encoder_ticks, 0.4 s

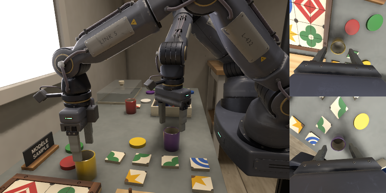R joints -30 55 31 92 -42 64 30, 346 142 93, 0 0 -100, 78 -63 0, 74. L joints 5 42 -6 72 -17 63 4, 568 316 92, 0 0 -100, 11 -99 0, 74. Torso joints 457. Base. Camera 321 740 366, 18 -94 -29, -98 -18 -3
1702,2679,2401,3091,1565,2772,2391,74,2104,2528,1977,2870,1849,2767,2096,74,457,0,0,2048

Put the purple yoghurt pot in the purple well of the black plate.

1703,2683,2398,3094,1561,2765,2392,74,2102,2528,1977,2872,1849,2766,2098,74,457,0,0,2048
